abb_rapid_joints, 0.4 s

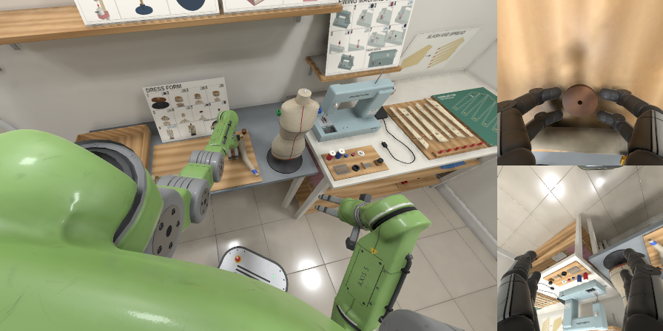R joints -5 -58 72 114 127 136 43, 372 -180 1028, 37 0 -93, 0 100 0, 126, tips 18 -74 147, 18 74 147, -18 74 147, -18 -74 147. L joints 16 33 12 35 30 -97 -131, 593 344 771, 0 0 -100, 81 59 -1, 50, tips 18 33 132, 18 -33 132, -18 -33 132, -18 33 132. Torso joints 756. Base. Camera 96 28 1588, 48 21 -85, 40 -92 0
T_ROB_R: MoveAbsJ [-4.7,-57.9,72.5,114.1,127.4,135.7,43.1], vmax, fine, tool0;
T_ROB_R: g_MoveTo 126.1;
T_ROB_R: Set_thumb [18.4,-73.9,146.7];
T_ROB_R: Set_index [18.4,73.7,146.7];
T_ROB_R: Set_middle [-18.4,73.7,146.7];
T_ROB_R: Set_ring [-18.4,-73.7,146.7];
T_ROB_L: MoveAbsJ [16.1,33.4,12.0,35.4,29.7,-97.0,-130.8], vmax, fine, tool0;
T_ROB_L: g_MoveTo 50.0;
T_ROB_L: Set_thumb [18.4,32.8,132.2];
T_ROB_L: Set_index [18.4,-33.2,132.4];
T_ROB_L: Set_middle [-18.4,-32.9,132.3];
T_ROB_L: Set_ring [-18.4,33.1,132.4];
Set_torso [755.9];
Set_base [0.0,0.0,0.0];

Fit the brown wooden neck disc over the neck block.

T_ROB_R: MoveAbsJ [-4.8,-57.8,72.5,114.0,127.3,135.7,43.1], vmax, fine, tool0;
T_ROB_R: Set_thumb [18.4,-73.8,146.7];
T_ROB_R: Set_index [18.4,73.6,146.7];
T_ROB_R: Set_middle [-18.4,73.6,146.7];
T_ROB_R: Set_ring [-18.4,-73.6,146.7];
T_ROB_L: MoveAbsJ [16.0,33.5,11.4,35.2,29.1,-95.9,-131.2], vmax, fine, tool0;
T_ROB_L: g_MoveTo 46.7;
T_ROB_L: Set_thumb [18.4,29.8,130.2];
T_ROB_L: Set_index [18.4,-30.1,130.3];
T_ROB_L: Set_middle [-18.4,-30.9,130.3];
T_ROB_L: Set_ring [-18.4,30.1,130.2];
Set_base [-0.1,0.0,0.0];
